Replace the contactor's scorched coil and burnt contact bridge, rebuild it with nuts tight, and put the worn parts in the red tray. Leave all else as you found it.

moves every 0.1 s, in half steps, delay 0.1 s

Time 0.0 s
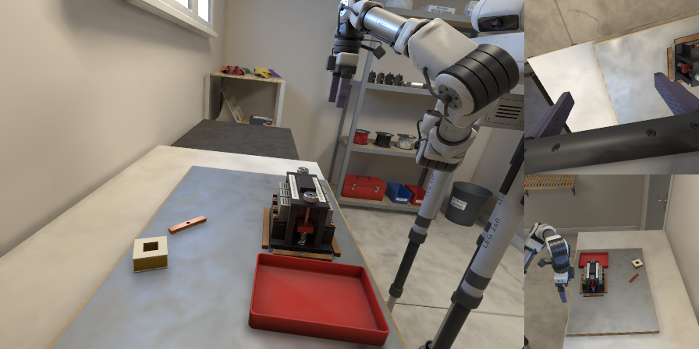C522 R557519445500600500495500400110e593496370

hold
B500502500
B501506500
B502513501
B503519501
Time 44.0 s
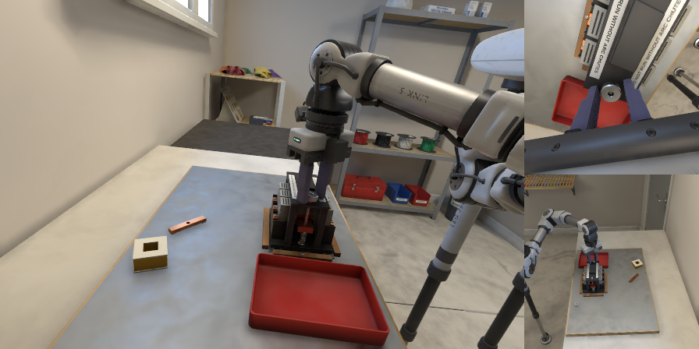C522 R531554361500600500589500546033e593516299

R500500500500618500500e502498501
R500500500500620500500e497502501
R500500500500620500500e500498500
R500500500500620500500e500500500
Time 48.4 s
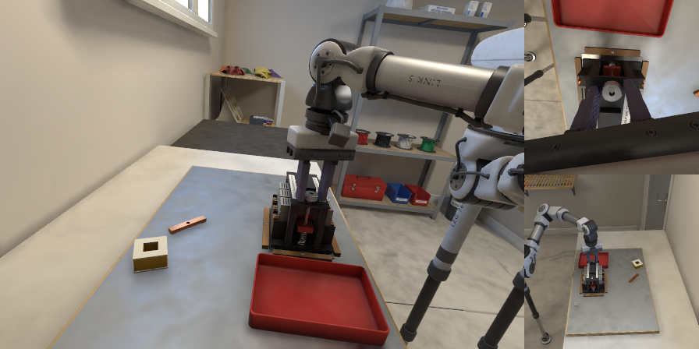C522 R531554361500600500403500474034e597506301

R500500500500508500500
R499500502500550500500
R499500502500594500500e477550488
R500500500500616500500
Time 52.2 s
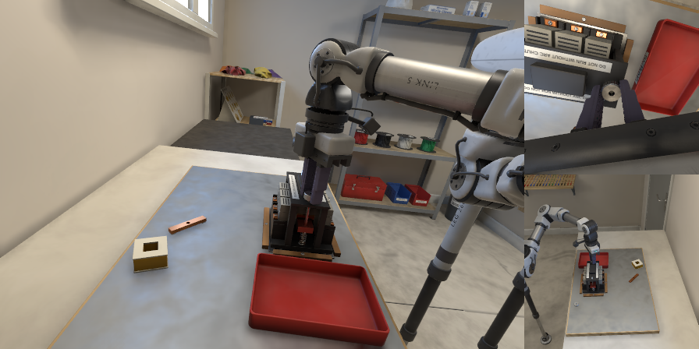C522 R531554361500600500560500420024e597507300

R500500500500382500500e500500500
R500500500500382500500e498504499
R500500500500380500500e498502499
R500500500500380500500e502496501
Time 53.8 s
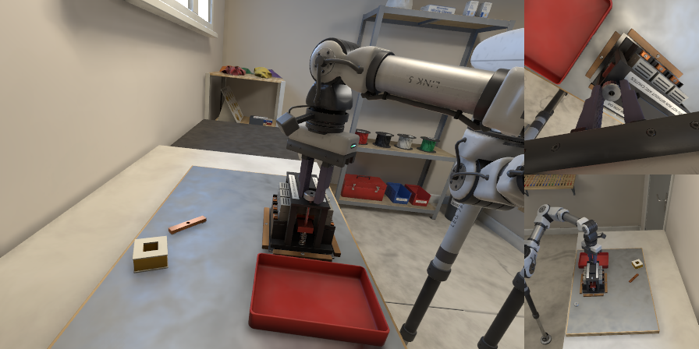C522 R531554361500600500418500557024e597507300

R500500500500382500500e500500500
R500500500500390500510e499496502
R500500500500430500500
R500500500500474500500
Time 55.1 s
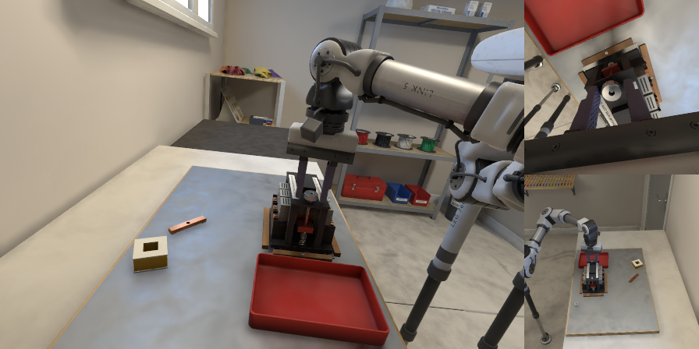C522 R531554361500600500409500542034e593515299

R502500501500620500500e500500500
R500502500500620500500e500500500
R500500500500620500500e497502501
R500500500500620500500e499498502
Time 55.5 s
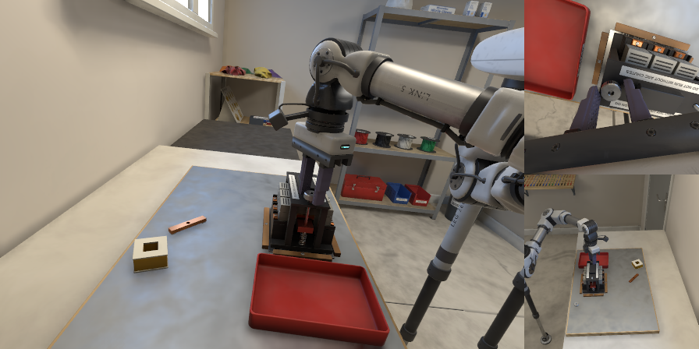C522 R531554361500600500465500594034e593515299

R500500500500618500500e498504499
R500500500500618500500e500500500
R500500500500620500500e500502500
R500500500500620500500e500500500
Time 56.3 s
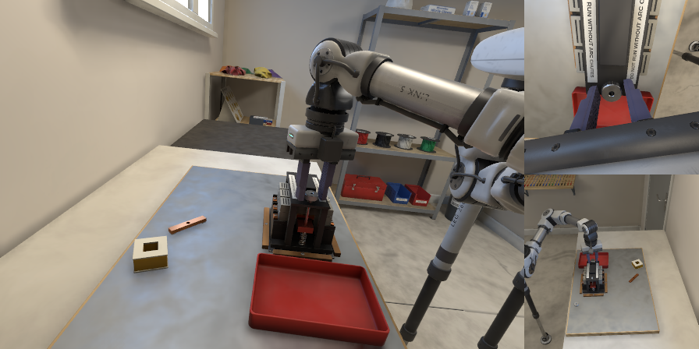C522 R531554361500600500599500514034e593516299

R500500500500620500500e497502501
R500500500500620500500e500500500
R500500500500620500500e497502501
R500500500498620499500e500498500
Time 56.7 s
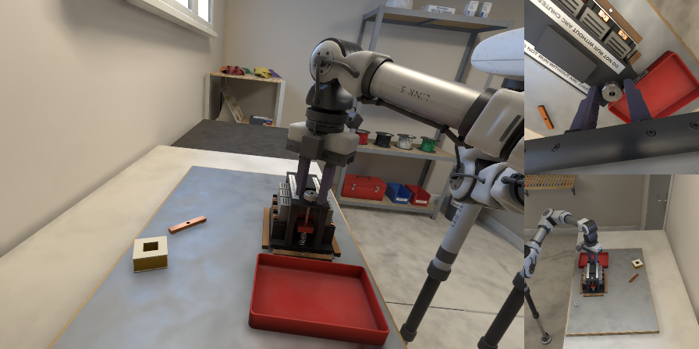C522 R531554361500600500565500424034e593516299

R500500500500618500500e497502501
R500500500500618500500e500502500
R500500500500612500478
R500500500500570500500e489516500
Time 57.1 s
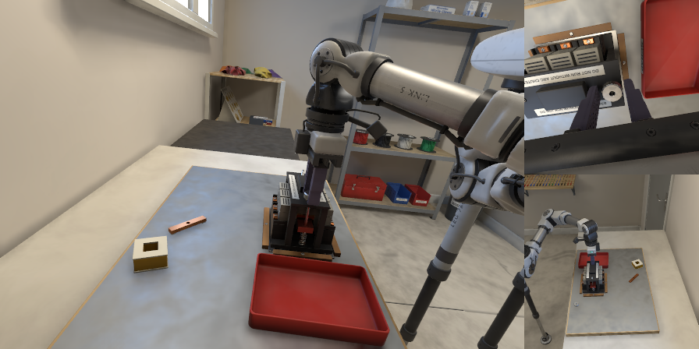C522 R531554361500600500493500400034e593516299

R500500500500526500500
hold
hold
hold
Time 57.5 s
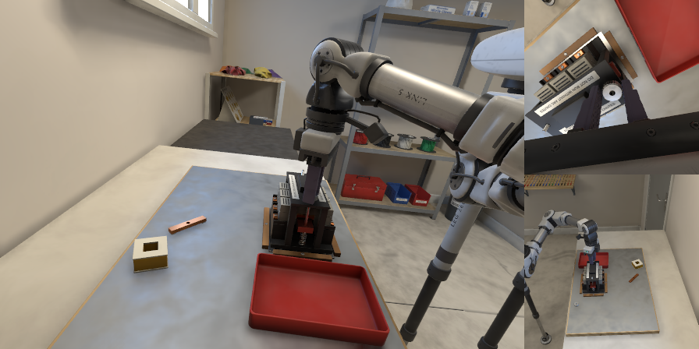C522 R531554361500600500462500408024e592518298

R500500500500490500490
R500500500500450500490
R500500500500406500500
R500500500500384500500e524448511
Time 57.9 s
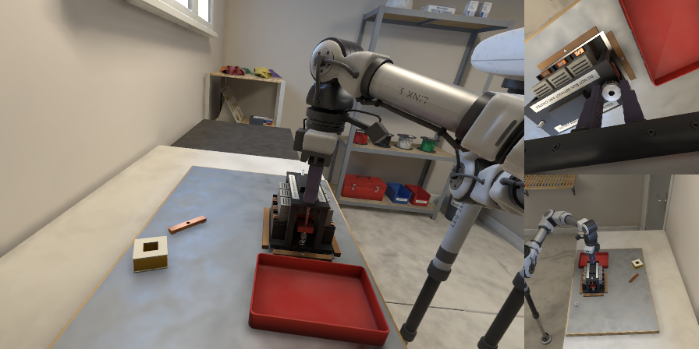C522 R531554361500600500477500403024e592516298

R500502500500382500500
R500500500500380500500e512472507
R500500500500380500500e502496501
R500502500500382500500e502496501
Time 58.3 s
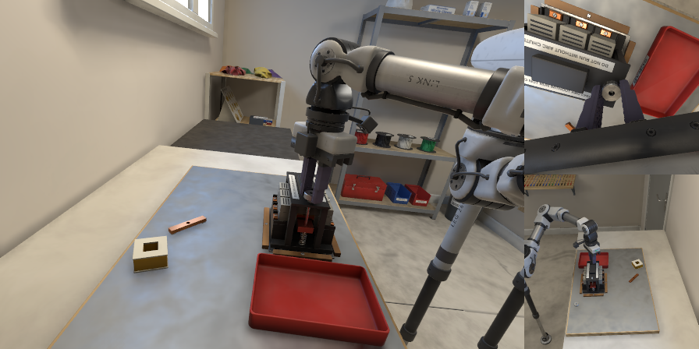C522 R531554361500600500569500427024e597507300

R500502500500382500500e500500500
R500502500500380500500e498504499
R500502500500380500500e500500500
R500500500500380500500e499506497
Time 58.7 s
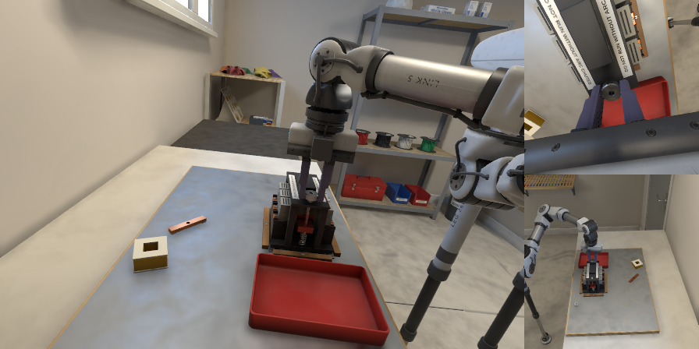C522 R531554361500600500600500507024e597507301

R500500500500380500500e500500500
R500500500500380500500e502496501
R500500500499380502500e498504499
R500502500499382502500e502498501
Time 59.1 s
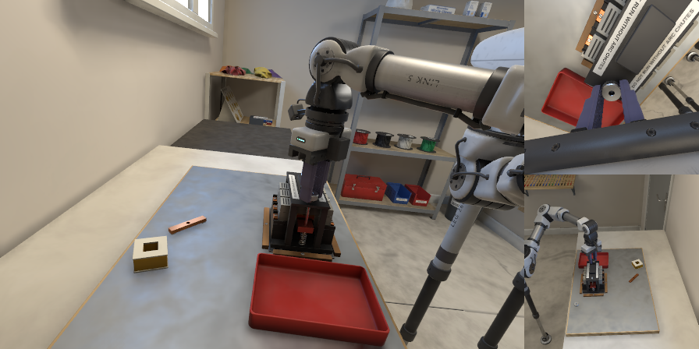C522 R531554361500600500565500576024e597507301

R500502500500382500500e502496501
R500502500500380500500e498504499
R500502500500380500500e498504499
R500500500500380500500e500500500
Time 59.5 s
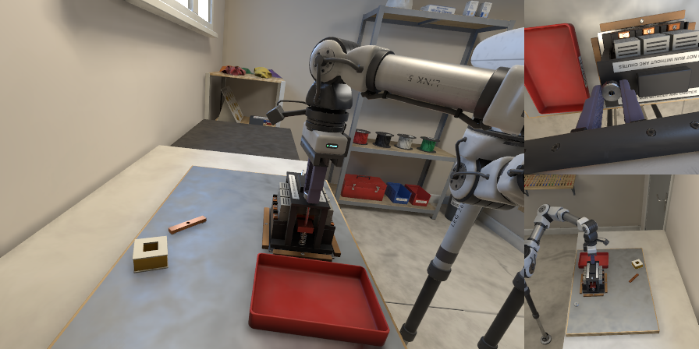C522 R531554361500600500482500598024e597507300

R500500500500380500500e500500500
R500502500500380500500e502498501
R500502500500382500500e499500502
R500502500500382500500e505490504
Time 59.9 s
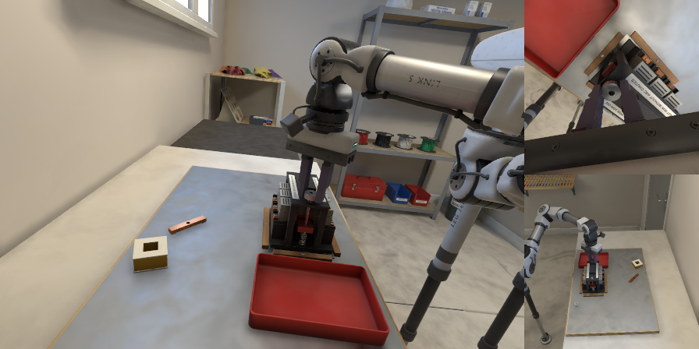C522 R531554361500600500407500538024e597507300

R500502500500388500510e501494503
R500502500500428500500e498502499
hold
hold
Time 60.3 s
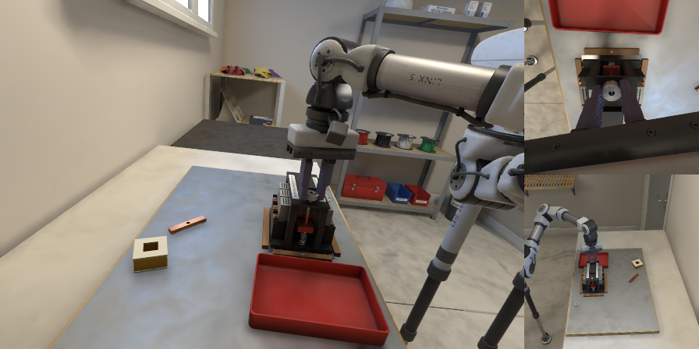C522 R531554361500600500403500476029e597506301

hold
hold
R500498500500548500500
R500498500500598500500
R500500500500616500500
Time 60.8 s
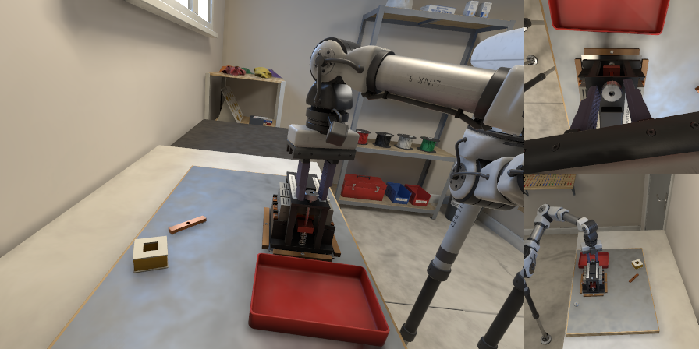C522 R531554361500600500401500488034e596508300

R500500500498618499500e481536494
R500502500498618499500e490516498
R499500502500618500500e500498500
R500500500500618500500e504494500
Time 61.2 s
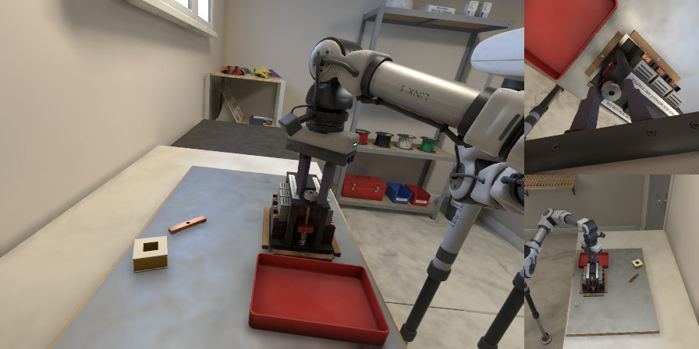C522 R531554361500600500435500576034e593515299

R500500500500618500500e500500500
R500500500500618500500e502498501
R500500500500618500500e498506499
R502500501500618500500e500500500
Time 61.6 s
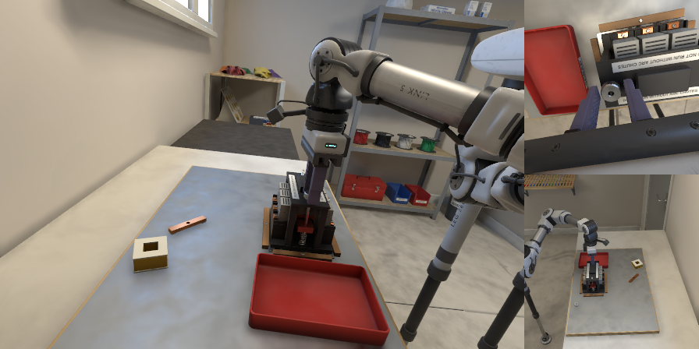C522 R531554361500600500507500600034e593515299

R500500500500618500500e500500500
R500500500500616500500e500500500
R500500500501616498500e500500500
R500500500500618500500e498504499
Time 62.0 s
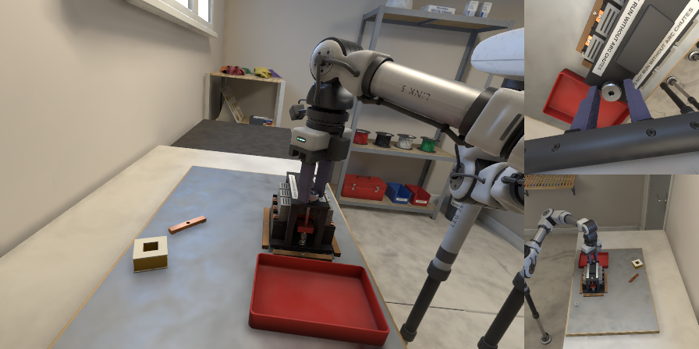C522 R531554361500600500587500549034e593515299

R500500500500618500500e502496501
R500500500500618500500e497502501
R500500500500618500500e500500500
R500500500500618500500e499498502
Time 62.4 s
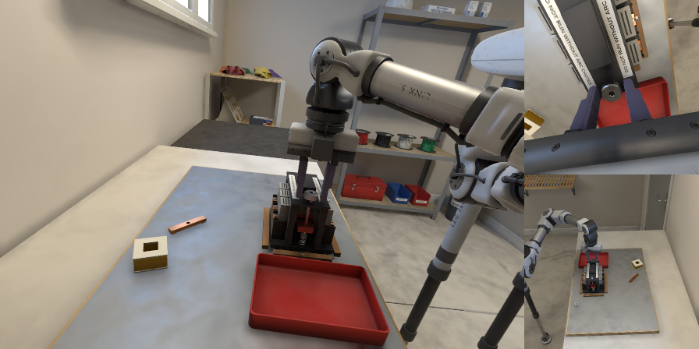C522 R531554361500600500593500464034e593516299

R500500500498618499500e497500501
R500500500500618500500e499498502
R500500500500618500500e498504499
R501500498500618500500e499498502
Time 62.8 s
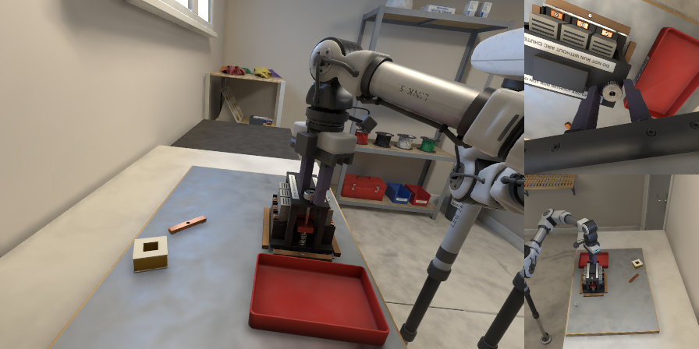C522 R531554361500600500532500405034e593516299

R500500500500610500478e496508500
R500500500500568500500
R500500500500524500500
R500500500
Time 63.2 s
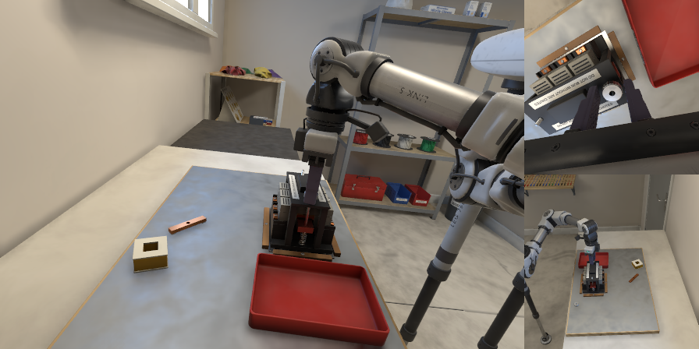C522 R531554361500600500469500405034e592518298

hold
R500500500500500500500
R500500500500492500490
R500500500500452500490
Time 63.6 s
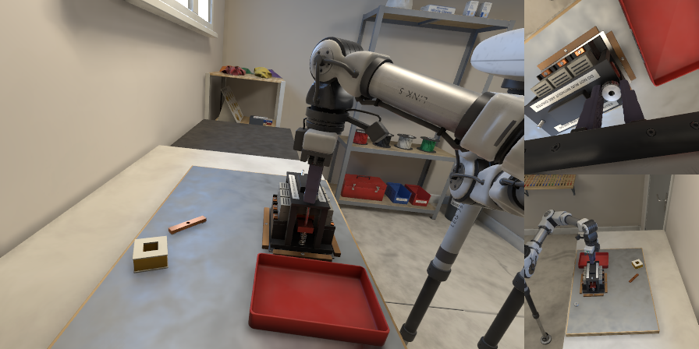C522 R531554361500600500469500405024e592518298

R500500500500408500500
R500500500500386500500e526444511
R500500500500382500500e523450512
R500500500500382500500e510476507
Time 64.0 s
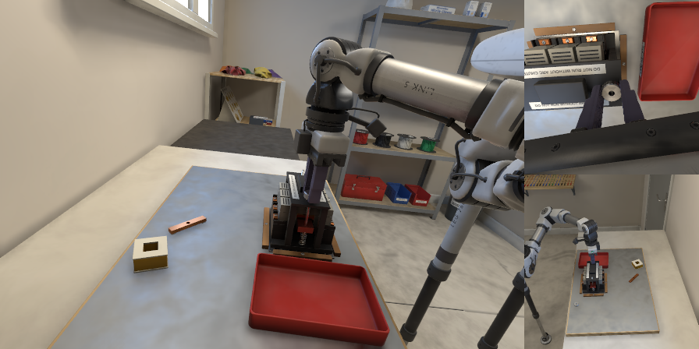C522 R531554361500600500536500407024e596508300

R500500500500382500500e498502499
R500500500500382500500e500498500
R500500500500382500500e502498501
R500500500500382500500e498506499
